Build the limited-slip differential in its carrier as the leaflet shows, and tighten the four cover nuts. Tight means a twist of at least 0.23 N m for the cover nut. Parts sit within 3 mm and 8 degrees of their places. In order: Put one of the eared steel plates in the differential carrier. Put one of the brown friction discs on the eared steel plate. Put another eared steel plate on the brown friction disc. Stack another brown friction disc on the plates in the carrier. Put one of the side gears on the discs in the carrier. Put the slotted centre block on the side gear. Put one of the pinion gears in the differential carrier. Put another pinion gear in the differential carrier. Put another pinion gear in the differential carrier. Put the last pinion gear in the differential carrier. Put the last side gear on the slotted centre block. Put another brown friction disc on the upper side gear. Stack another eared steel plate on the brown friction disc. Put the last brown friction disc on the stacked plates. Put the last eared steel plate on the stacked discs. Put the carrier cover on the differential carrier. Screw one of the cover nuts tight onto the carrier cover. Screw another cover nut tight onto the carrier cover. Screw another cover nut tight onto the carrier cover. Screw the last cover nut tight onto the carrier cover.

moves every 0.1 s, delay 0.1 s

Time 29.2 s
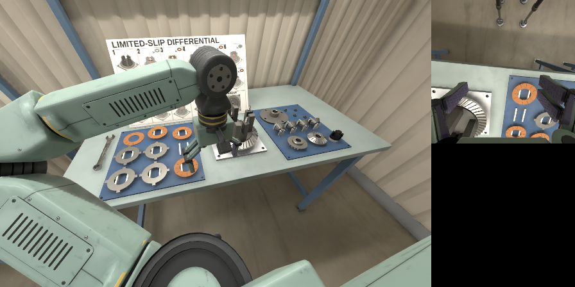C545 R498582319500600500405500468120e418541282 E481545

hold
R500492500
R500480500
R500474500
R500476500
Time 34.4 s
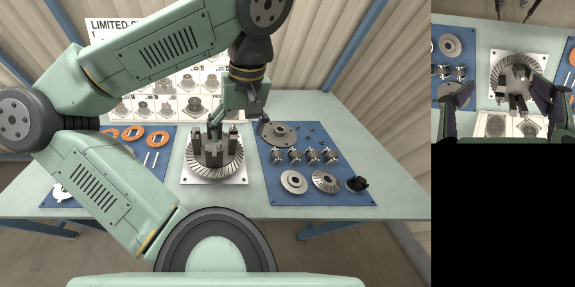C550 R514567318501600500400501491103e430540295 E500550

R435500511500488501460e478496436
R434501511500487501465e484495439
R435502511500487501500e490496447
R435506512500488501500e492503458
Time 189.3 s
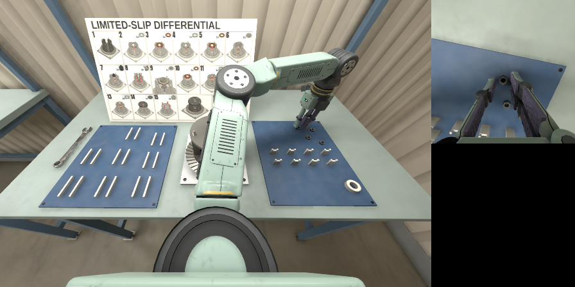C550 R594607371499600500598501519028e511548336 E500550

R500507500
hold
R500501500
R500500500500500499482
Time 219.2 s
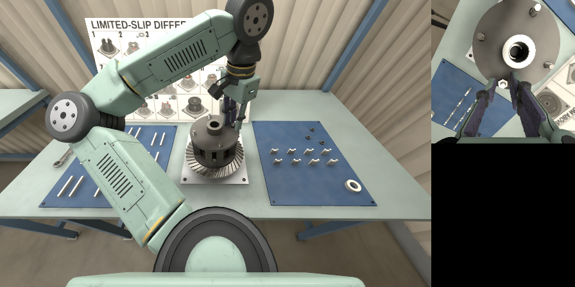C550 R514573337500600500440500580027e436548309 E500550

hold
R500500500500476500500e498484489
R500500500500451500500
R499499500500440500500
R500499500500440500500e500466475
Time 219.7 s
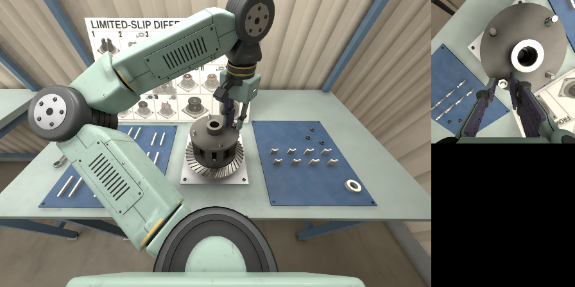C550 R514574337500600500417500555027e435542305 E500550

R500500500500439500500e501477483
R500500500500440500500e500494495
R500500501500440500500e499503501
R500500500500440500500e499503502
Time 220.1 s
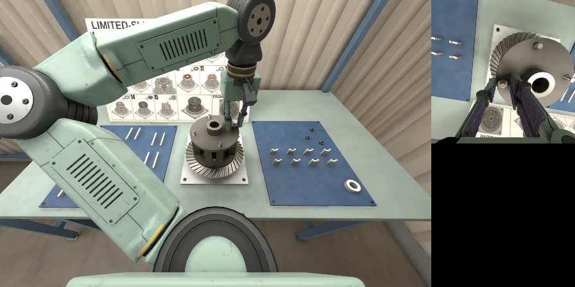C550 R514574337499600500402499481027e435534298 E500550

R500500499501440500500e499502501
R500500500501440500500e499501500
R500500501500439500500e500498498
R500500500500440500500e500498498
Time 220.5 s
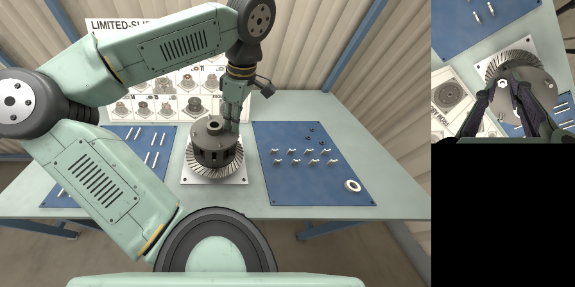C550 R514574337500600500463500407027e435534299 E500550

R500500500500440500500e499500499
R500500500500441500500e499501500
R500500500500439500500e499501500
R500500500500440500500e499501500
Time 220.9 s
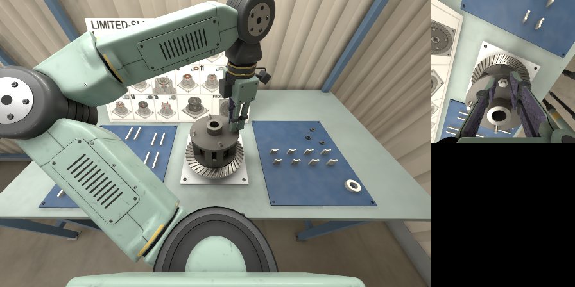C550 R514574337500600500538500408027e435533298 E500550

R500500502500441500500e500501501
R500500504500441500500e501501502
R500500503500451500500e501497499
R499500502500462500500e500501501
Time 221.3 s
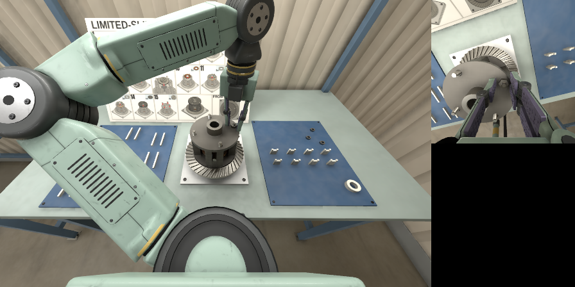C550 R514573337500600500598500480027e436534298 E500550

R499500500500480500500e499505503
R500500500500493500500
R500500500
hold
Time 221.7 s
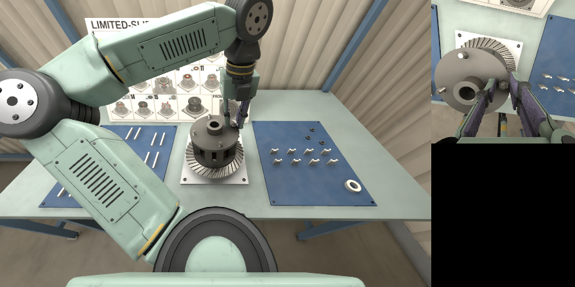C550 R514574338500600500599500516027e436534299 E500550

R500500500500500500482
hold
hold
hold
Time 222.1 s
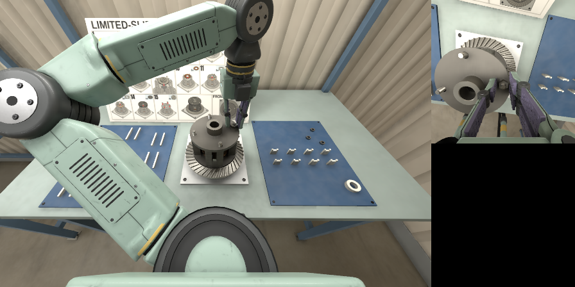C550 R514574338500600500599500516021e436534299 E500550

hold
hold
R499500500500504500500
R500500500500524500500
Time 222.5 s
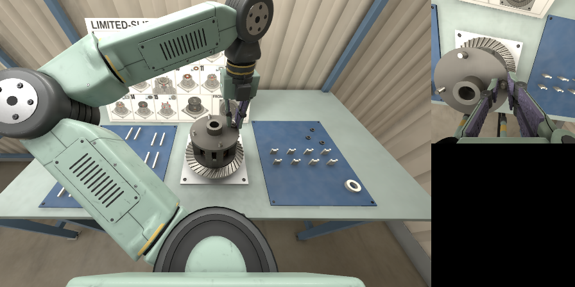C550 R514574338500600500599500516017e436534299 E500550

R501500500500545500500
R502500499500555500500e502523519
R502500499500557500500e502511510
R502500499500558500500e501503503
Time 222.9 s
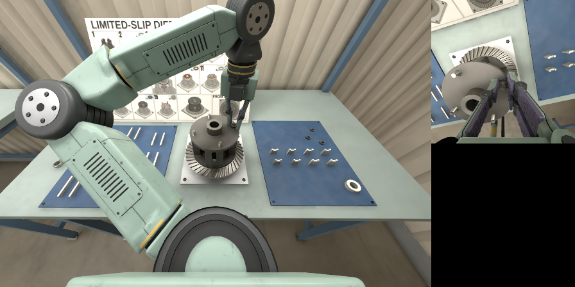C550 R515574338500600500593500463016e436542305 E500550

R501500498500558500500e500499500
R501500498500557500500e500501501
R500500498500558500500e500500500
R500500497500557500500e499501499
